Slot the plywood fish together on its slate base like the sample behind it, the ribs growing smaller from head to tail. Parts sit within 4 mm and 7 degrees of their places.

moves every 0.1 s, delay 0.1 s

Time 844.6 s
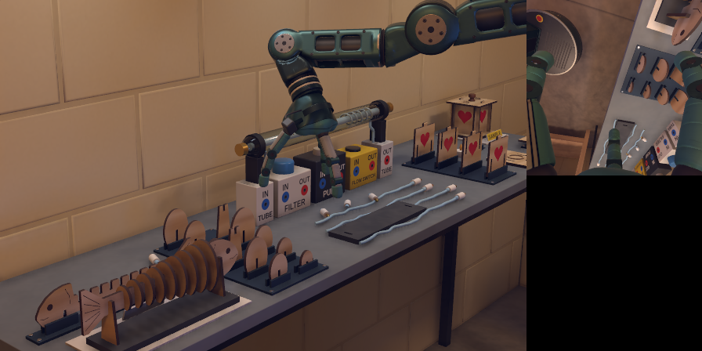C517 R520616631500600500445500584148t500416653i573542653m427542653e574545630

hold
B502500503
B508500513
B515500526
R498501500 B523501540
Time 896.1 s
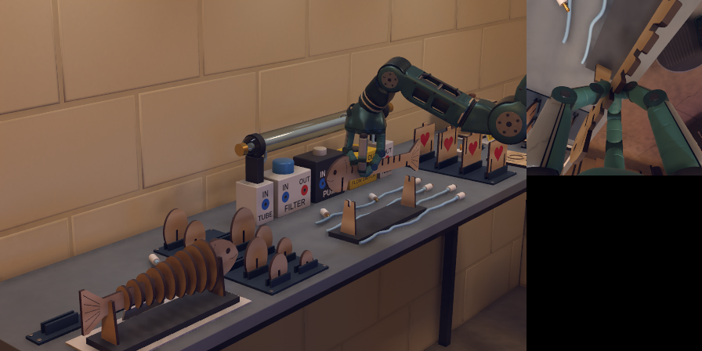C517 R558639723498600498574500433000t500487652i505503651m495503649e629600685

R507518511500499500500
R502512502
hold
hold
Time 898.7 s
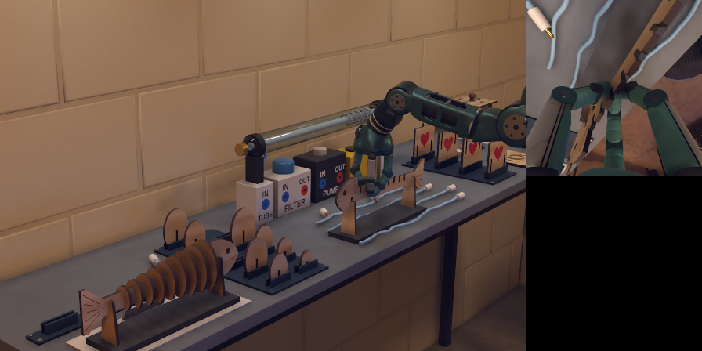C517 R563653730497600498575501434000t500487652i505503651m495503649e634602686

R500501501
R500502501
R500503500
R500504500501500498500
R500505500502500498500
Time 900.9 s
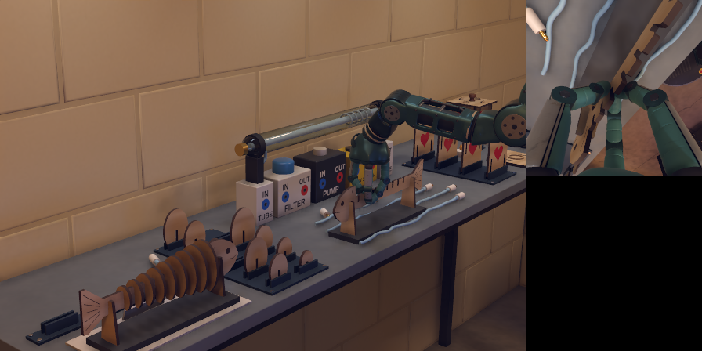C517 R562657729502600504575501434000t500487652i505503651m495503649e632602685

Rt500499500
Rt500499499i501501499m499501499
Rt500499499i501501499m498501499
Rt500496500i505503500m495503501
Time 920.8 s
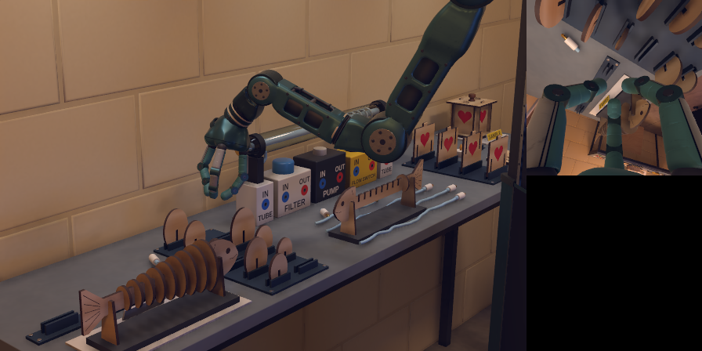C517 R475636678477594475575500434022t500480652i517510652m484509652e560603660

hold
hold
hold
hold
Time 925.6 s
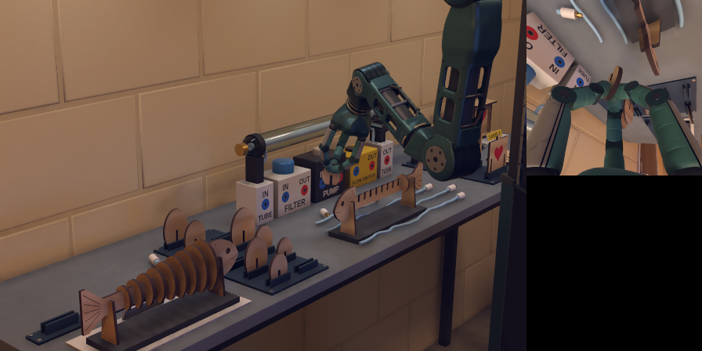C517 R542636724466594506482500402000t500487652i505503650m495503650e591611654

R542497529500519500500
R541497528500519499500
R541496528501520499500
R542497529501519499500
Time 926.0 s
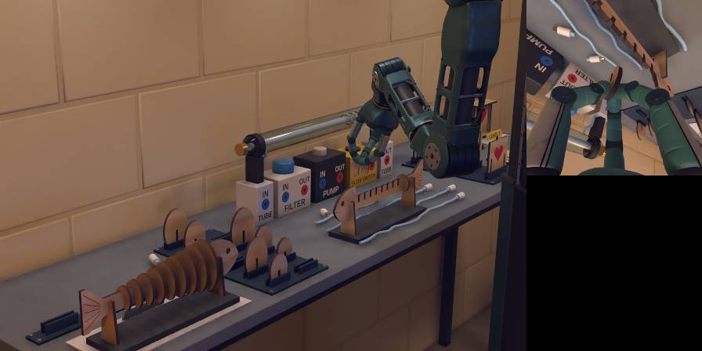C517 R559635736468594515456500410000t500487652i505503650m495503650e592611657

R543498530500518500500
R542500529500514500500
R539504527500510499500
R525512517500506499500
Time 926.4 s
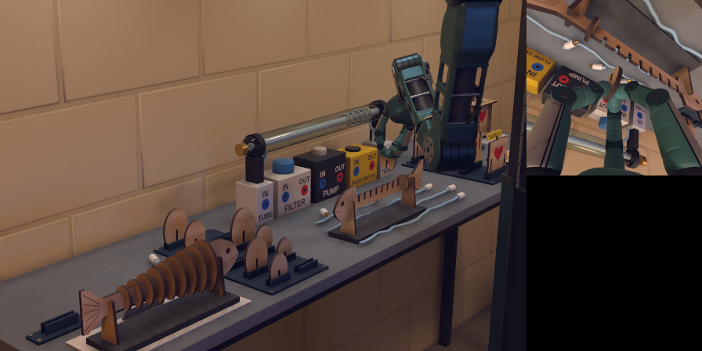C517 R577634749472593522436499423000t500487652i505503650m495503650e592610663

R511518508
R502514501
hold
hold
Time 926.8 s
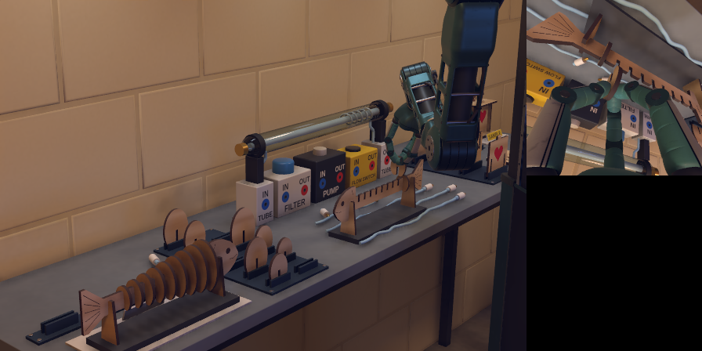C517 R582640752474594523434500425000t500487652i505503650m495503650e593610665

hold
R500500500
R499502500
R499503500
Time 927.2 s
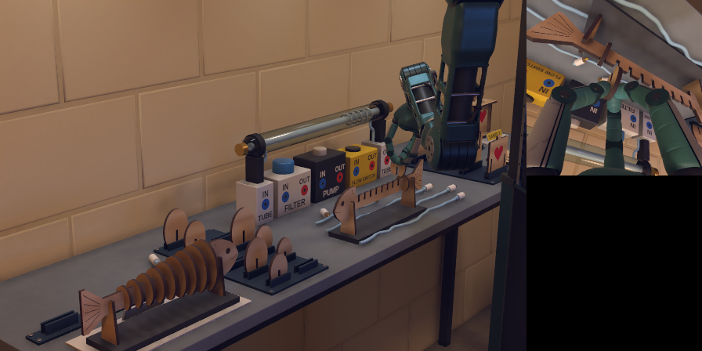C517 R582640752474594523434500425000t500487652i505503650m495503650e593610664

R499504501
R499504501
R499504501499500500500
R500505500
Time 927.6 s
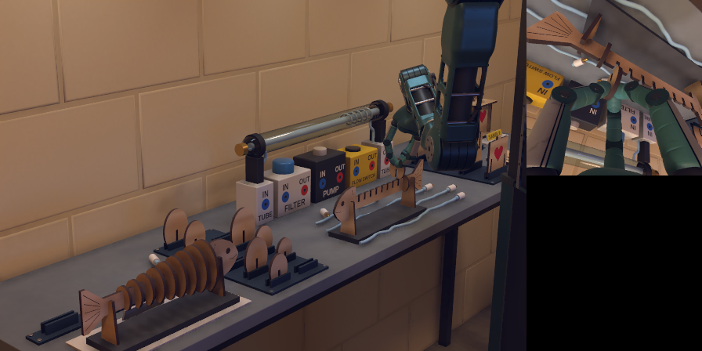C517 R581642752474594523434500425000t500487652i505503650m495503650e593610664

R500505500
R500506499
R500506499
R500506500
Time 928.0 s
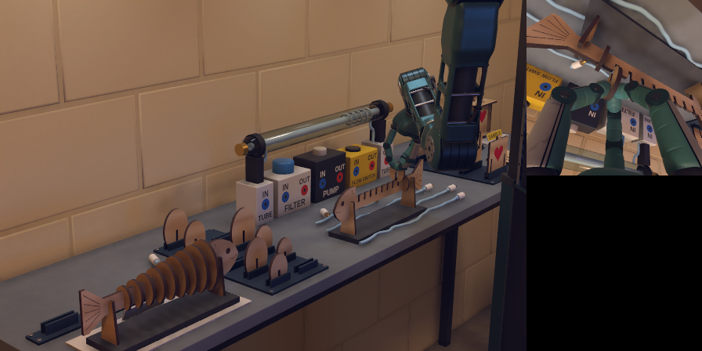C517 R581644752474594522434499425000t500487652i505503650m495503650e593610664

R500506500
R500507500
R500507500
R500507500
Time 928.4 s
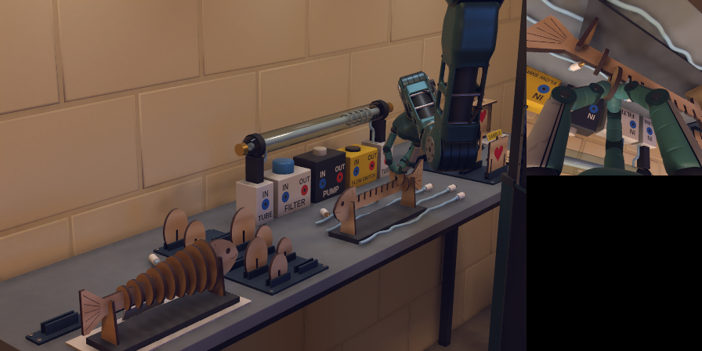C517 R581646752474594522434499425000t500487652i505503650m495503650e593610664

R500507500
R500508500
R500508500500500500500
R500507500
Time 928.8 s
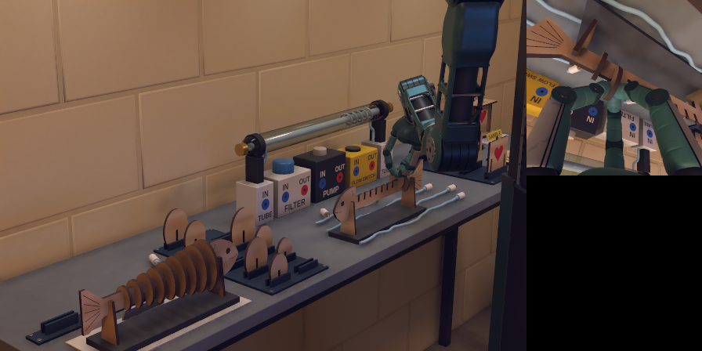C517 R581648752474594523434499425000t500487652i505503650m495503650e593610663

R500505500
hold
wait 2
R500501500t500518490i481489486m520489485
R500500500t500499500i499500500m501500500
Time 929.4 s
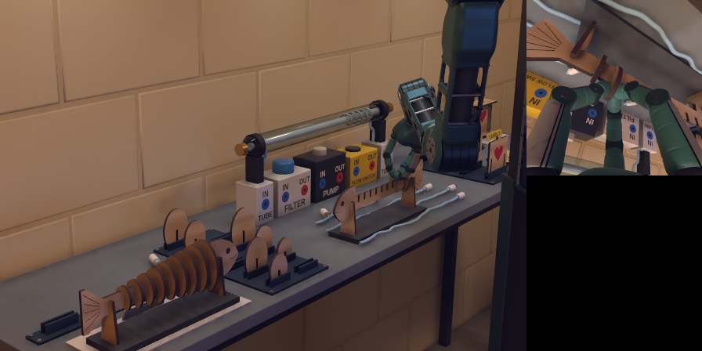C517 R581649752474594523434500425000t500487652i505503650m495503650e593610662

Ri501500500m499500500
R499500500t500499500i501501500m499501500
R499499500t500499499i501501499m499501499
R500496500t500498499i502501499m498501499
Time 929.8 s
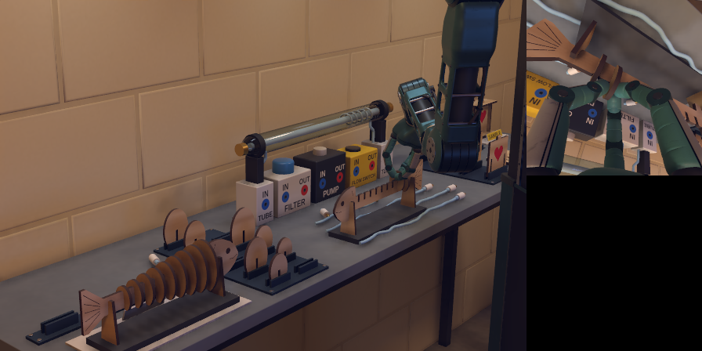C517 R581649752474594523434500425005t500484653i507504651m493504651e593610662

R500490500
R500485500
R500486500i502501501m497501500
R499489499t500501500i504502502m496503501
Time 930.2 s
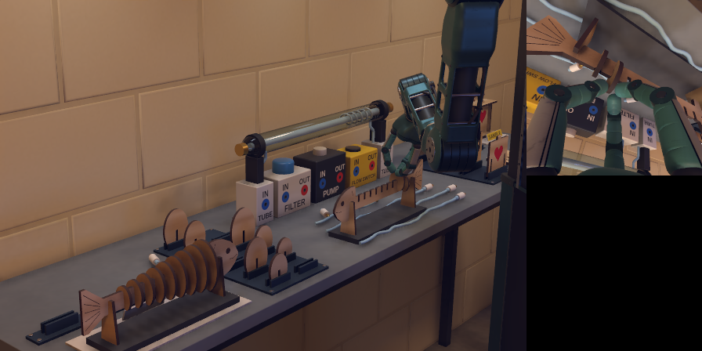C517 R581646752474594523434500425009t500482652i509505650m491505650e593610663

R496495496t500501501i504503503m495503502
R493499493i504502502
R494506494
R498510497i502501500
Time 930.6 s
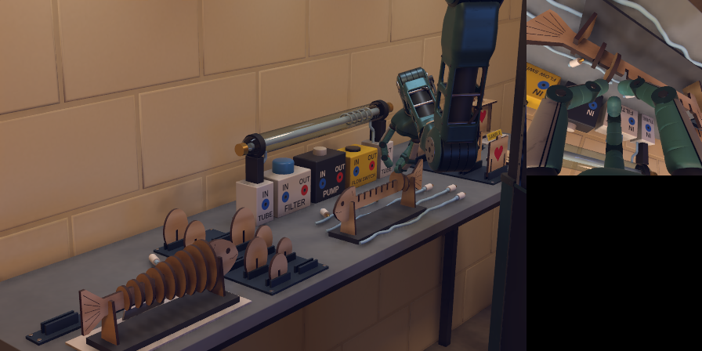C517 R579643751474594523434500425016t500483653i513508652m486508652e593610662

R500512498
R500512499
R500511499t500499500
R499509499
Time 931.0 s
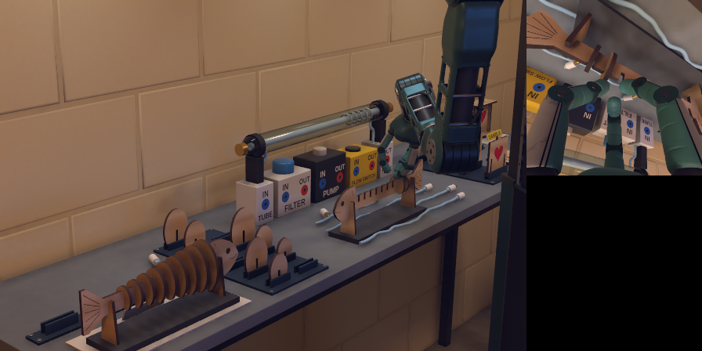C517 R579646750474594523434500425016t500484652i514508652m486508652e593610661

Rt500497501
R499507498t500496502
hold
Rt500496502
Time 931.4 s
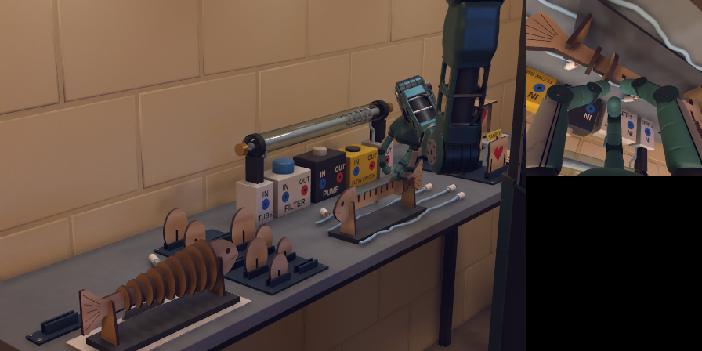C517 R579647750474594524434501425016t500485651i515508652m486508652e593610661

R499505498t500493503i502501500m497502500
R499496498t500492503
R498485497498499500500t500491503
R492475492499496500500t500495501
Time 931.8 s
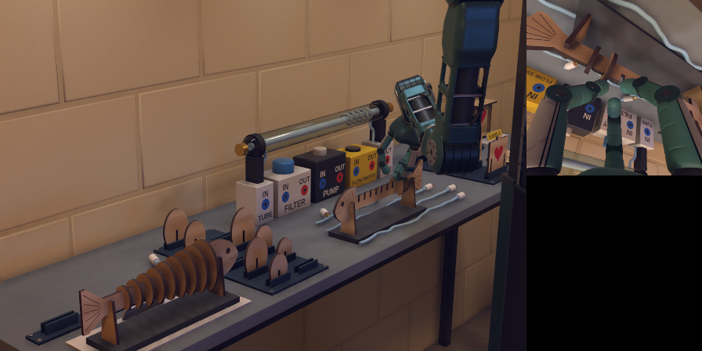C517 R579647750474594523434500425021t500481652i516509652m484509652e593610661

R484472483500492500500t500502499
R477481474500486500500t500504499
R473493469500482500500
R471501468500480500500
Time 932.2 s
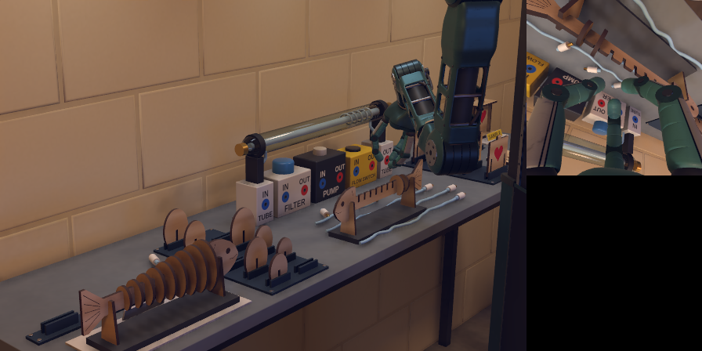C517 R573637744472594520442500418023t500479653i516509652m483510652e593611659

R471503469500480501500
R472504470500480501500
R473504470499481500500
R473503470500481500500
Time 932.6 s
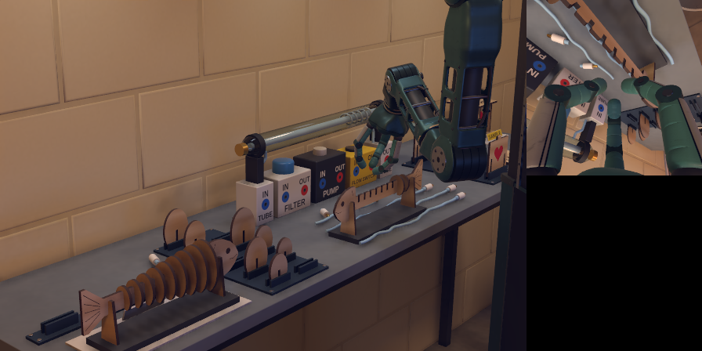C517 R561638730468594511468500405022t500480653i516509652m483510652e594611650

R472503469500480500500
R472503470500480501500
R472503470499480501500
R472503470499480501500
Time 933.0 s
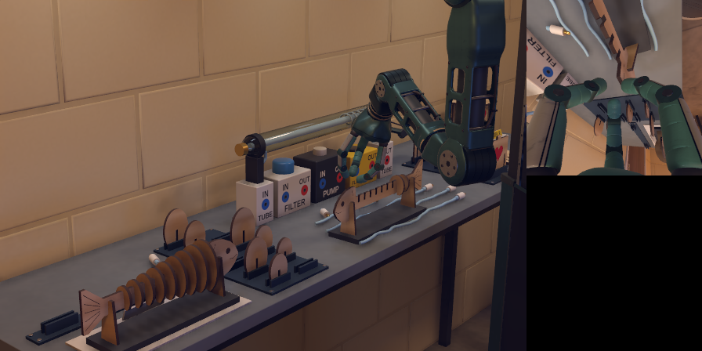C517 R548639716466594501499501400022t500480653i516509652m483510652e597611645

R472503470500480500500
R472503470500480500500
R471503470500481500500
R471503469499481501500
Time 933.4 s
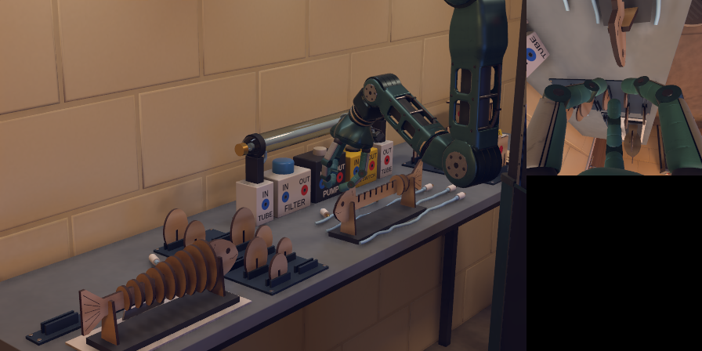C517 R538640705468594492524500403022t500480653i516509652m483510652e599611644

R472503469499480501500
R472503470500480501500
R472503470500480500500
R471504469499481500500
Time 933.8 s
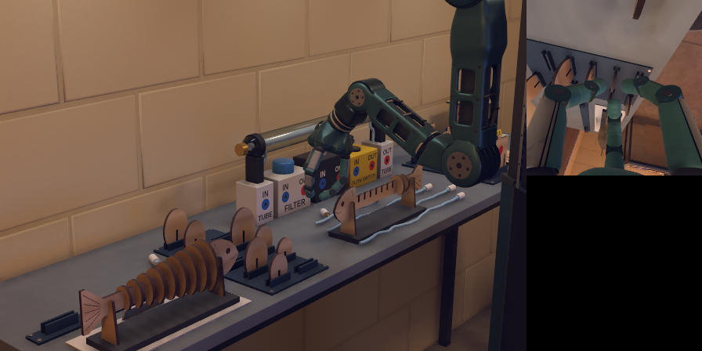C517 R524642690471594483554501416022t500480653i516509652m483510652e598611647

R471506469499482500500
R474515473500485501500
R480524479500489501500
R489527488500494501500
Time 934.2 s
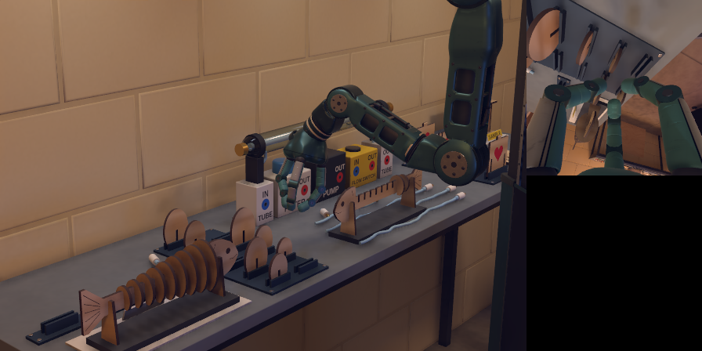C517 R514645679476594476571500430022t500480653i516509652m483510652e595611649

R496523495
R500514499
R501505500499500500500
hold
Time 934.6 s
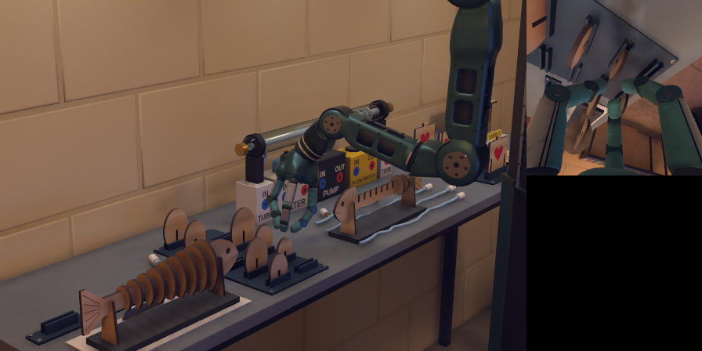C517 R511654676477594475575501434022t500480653i516509652m483510652e595611648

R500499501500500500500
hold
R500500500
R500503500
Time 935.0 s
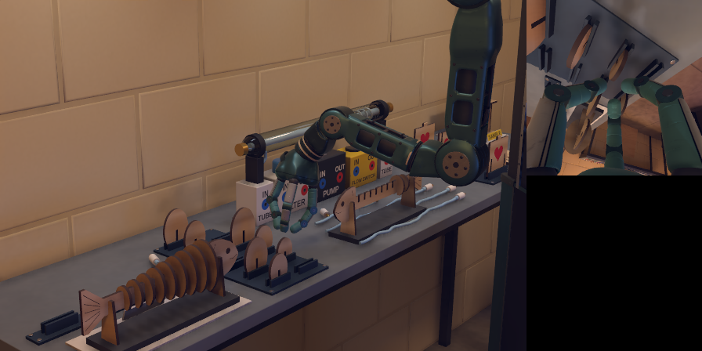C517 R511654676477594475575500434022t500480653i516509652m483510652e595611648

R500509500
R500513500
R500514499
R500514500t500506500i496498500m504498500
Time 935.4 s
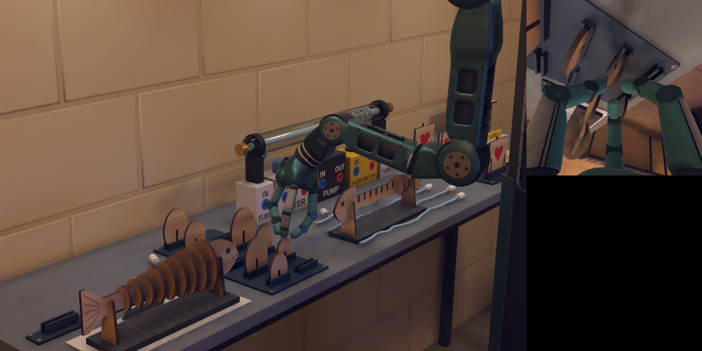C517 R511659676477594475575500434022t500480653i516509652m483510652e596611648

R500513500
R501510500t500506499m504498500
Rt500506500i496498500m504498500
R500501500t500505500i496498500m504498500
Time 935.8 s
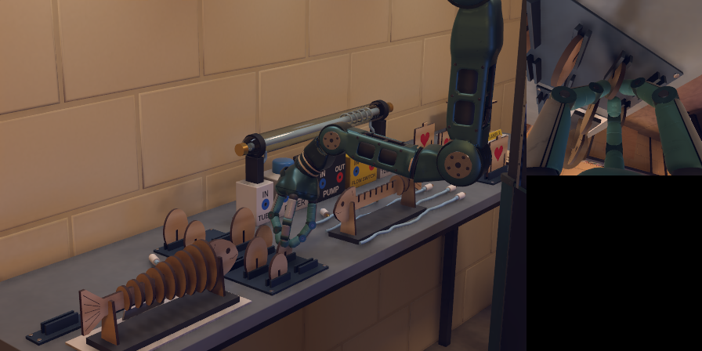C517 R511663676477594475575500434013t500486652i513508652m486508652e596611648

Rt500499500i501500500m504497500
Rt500499499m505497500
Rm506497499
Rt500510496i491495496m508495495
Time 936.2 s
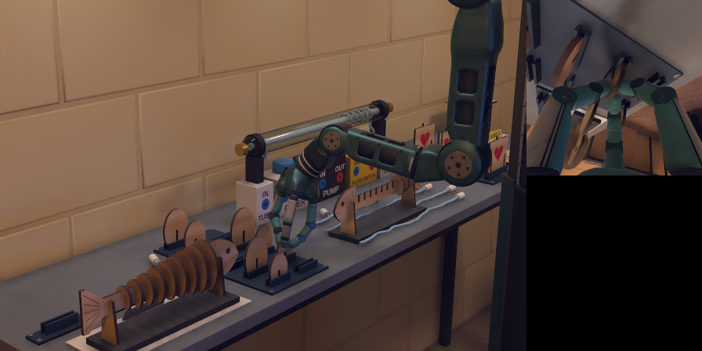C517 R511663676477594475575500434011t500486653i513507652m490506653e596611648

Rt500523488i475486484m522487483
Rt500533478i465480470m533481468
Rt500535474i468481469m534480465
Rt500536474i470482471m532481468
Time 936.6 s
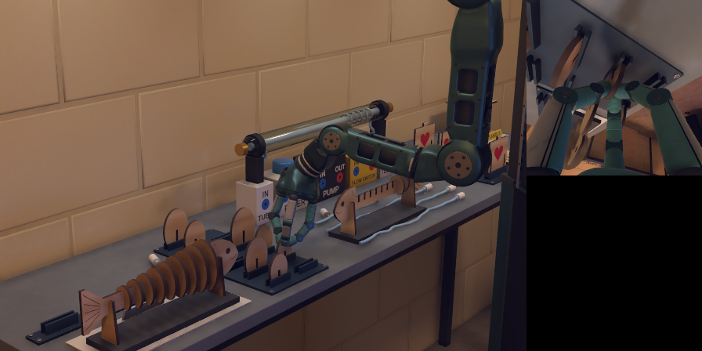C517 R511663676477594475575500434001t500487653i506504649m494503650e596611648

R500494500t500535475m531481469
R500485500i471482471m531481469
R500476500i471482471m530481469
R500470500i471481472m530480470
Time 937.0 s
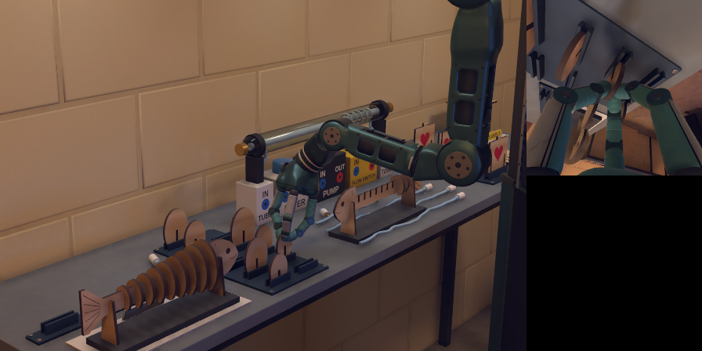C517 R511659676477594475575500434001t500487653i506503649m495503650e596611648

R501466502500501500500i471481472m530480470
R504464505500503500500i471481472m530480470
R511467512500507500500i471481472m529479470
R519474520500512500500i472480472m529479470
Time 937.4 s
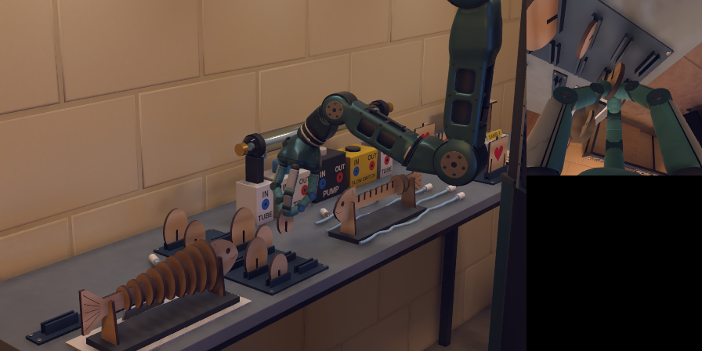C517 R512645677476594476573501431001t500487653i506503649m495503650e594611649

R525481526499516499500i472480472m529479471
R527487529499518499500i472480472m529479471
R527491529500519500500t500535474i472480472m528478470
R527492529501519500500i472480472m528478471
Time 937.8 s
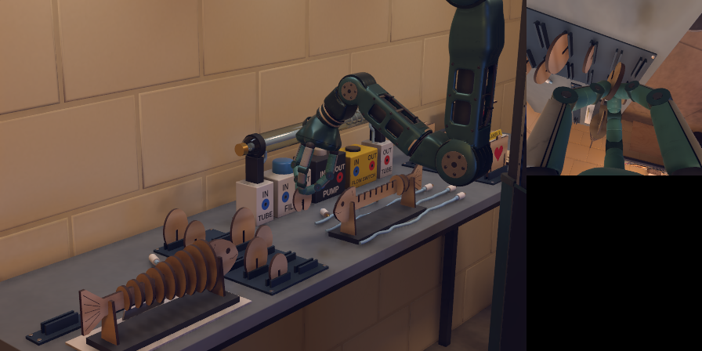C517 R524637690470594482552500414001t500487653i506503649m495503650e597611647

R527492528500519499500i472479472m528478471
R526492528500519499500i473479472m528478471
R526492529500519500500i473479472m528478471
R526492529501518500500i473479473m527478471
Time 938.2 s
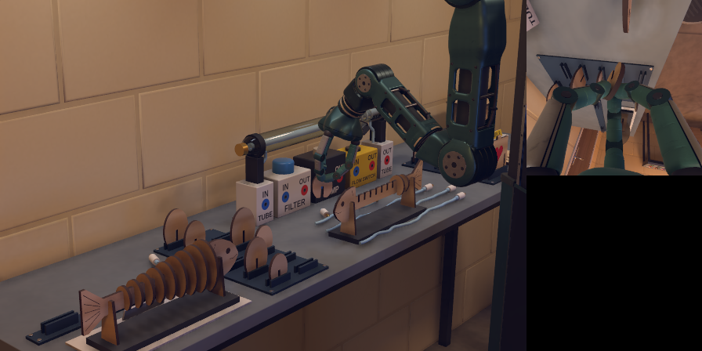C517 R534634700467594490530500405001t500487653i506503649m495503650e597611646

R526492528501518499500i473479473m527478472
R526491528500519499500i473479473m527478472
R526491528500519500500i473479473m527477472
R526492529500519500500i474479473m527477472
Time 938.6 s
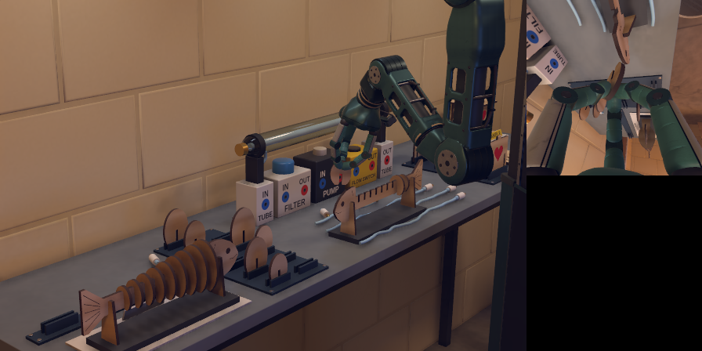C517 R545630712465594499503500400001t500487653i506503649m495503650e596611648

R526492529500519499500t500536473i474479473m526477472
R526492529500519499500i474479473m526477472
R526491529501519499500i474479474m526477473
R526492528500518499500i474479474m526477473
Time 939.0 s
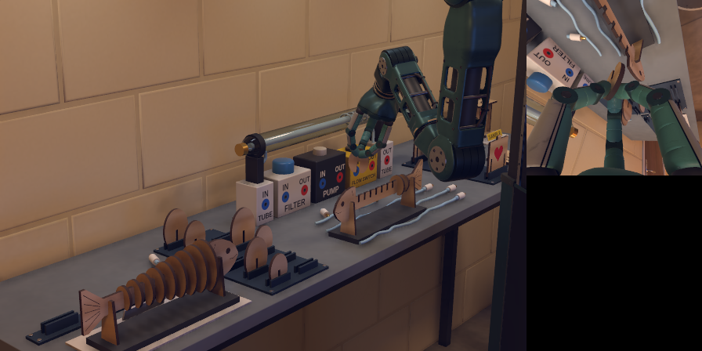C517 R556627724466594508476500403001t500487652i506503649m495503650e593611653

R526492528500518500500i475479474m526477473
R525492528500519500500i475478474m525477473
R526492529501519499500i475478475m525477474
R528494531500518499500i475478475m525476474
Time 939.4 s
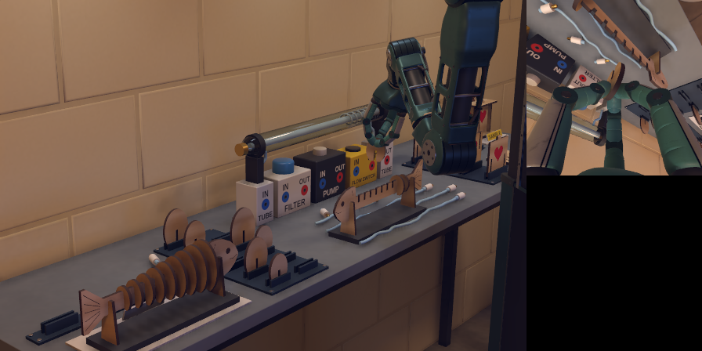C517 R567624736470594517451500413001t500487652i506503649m494503650e591610661

R525503528500515499500i476478475m525476474
R519516521500511500500i476478475m524476474
R511525512500506500500t500536472i476478475m524476474
R505528505i476478475m524476474
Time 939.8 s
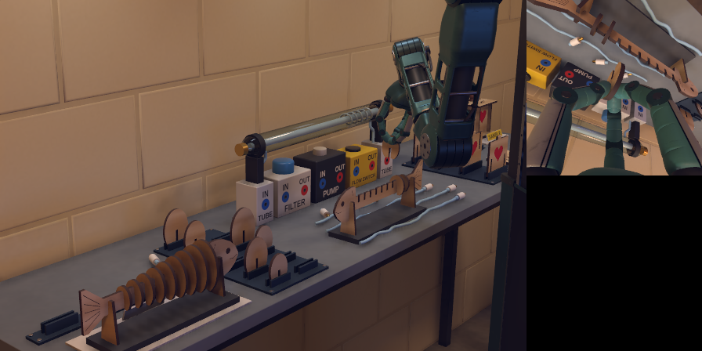C517 R576627747474594522435499424001t500487652i506503649m495503650e591609667

R501526501501501499500i476478475m524476474
R500523499i477478475m524476474
R500517499i477478476m523476475
R500508500i477478476m523476475
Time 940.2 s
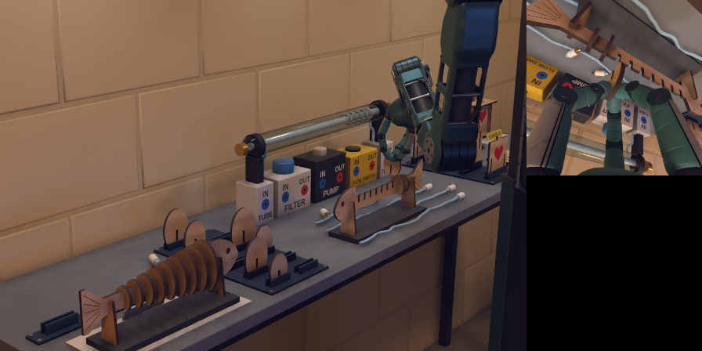C517 R577637748475594523434500425001t500487652i506503649m495503650e592610663

R500502500i477478476m523476475
Ri477478476m523475475
Ri478478477m522475476
R500500500i478477477m522475476
R500502500500499500500t500537472i478477477m522475476
R500503501499499500500i478477477m522475476
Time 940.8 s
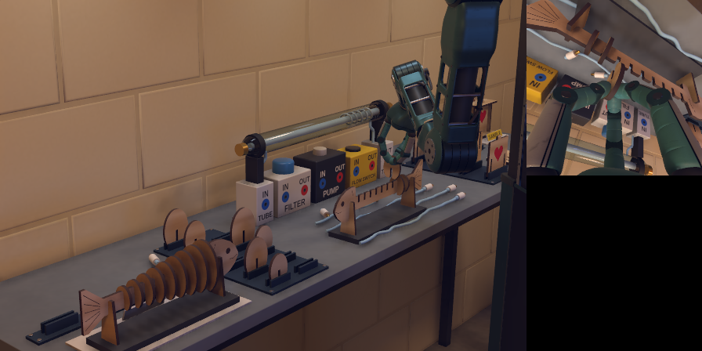C517 R577638748475594523434501425001t500487652i506503649m494503650e592610662

R500504501499499499500i479477477m521475476
R500504501i479477477m521475476
R500505500i479477477m521475476
R500505499i479477478m521475477
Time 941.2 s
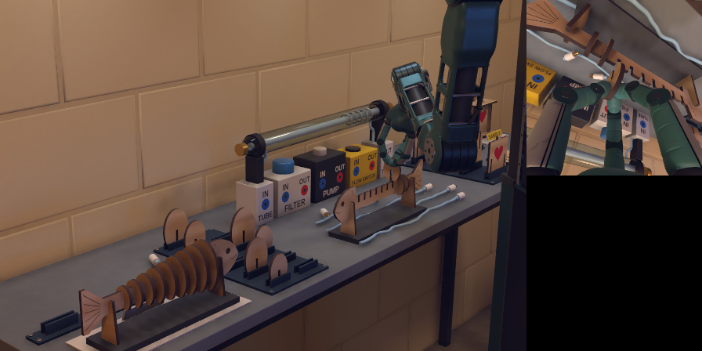C517 R577640748475594522435500424001t500487652i506503649m494503650e592610662

R500505499t500537471i479477478m521474477
R500505500i480477478m520474477
R500506500i480477478m520475477
R500506500i480476478m520475477
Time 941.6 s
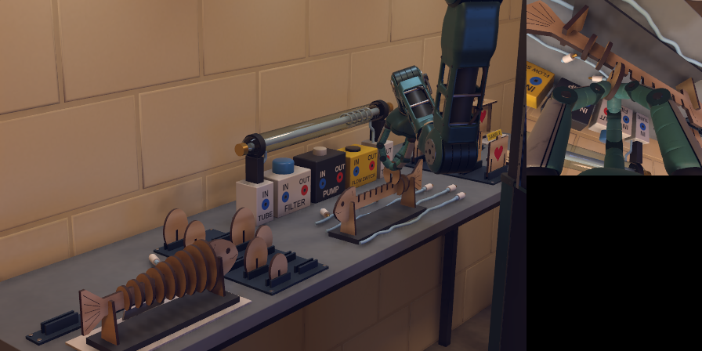C517 R577642748475594522435501424001t500487652i506503649m494503650e592610661

R500507500i480476478m520475477
R500507500i480476478m520475477
R500508500t499537471i481476478m520475477
R500508500t499537471i481476479m520475478
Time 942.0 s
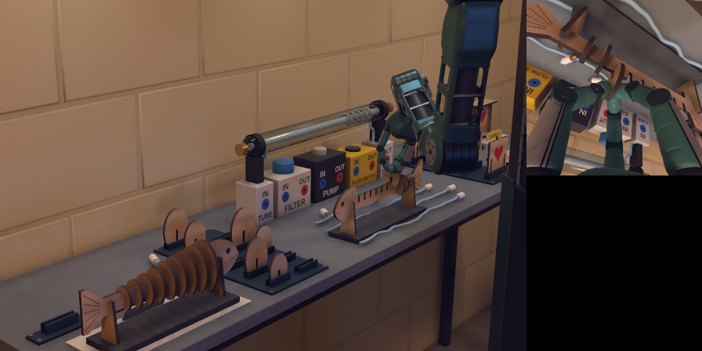C517 R577644748475594522435501424001t500487652i506503649m494503650e593610660

R500507500t499537471i481476479m520475478
R500507500t499537471i481476479m520475478
R500508500t499537471i481475479m520475478
R500508500t499537471i481475479m520475478
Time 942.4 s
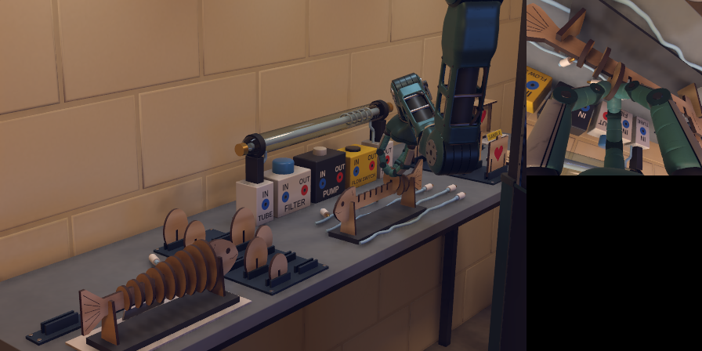C517 R577647748475594522435501424001t500487652i506503649m494503650e593610660

R499508499i482475479m520475478
R499506499t499537470i482475479m520475478
Rt499537470i482475479m520476478
R500503500t499537470i482475479m520476478
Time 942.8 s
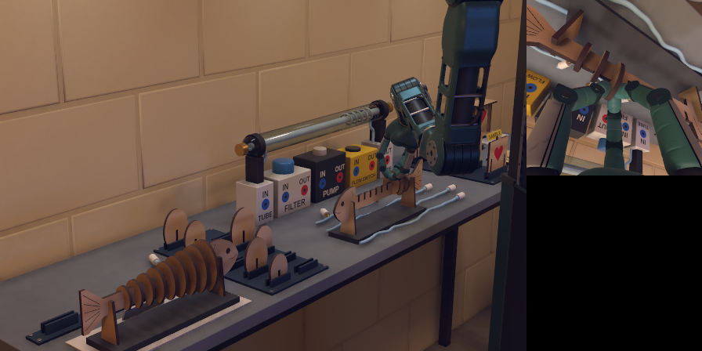C517 R577648748475594522435501424001t500488652i506503649m494503650e593610659

Rt499537470i482475479m520476478
Rt499537470i482475479m520476478
Rt500521488i489487491m512489491
R500500500t500500501i499500500m501500500
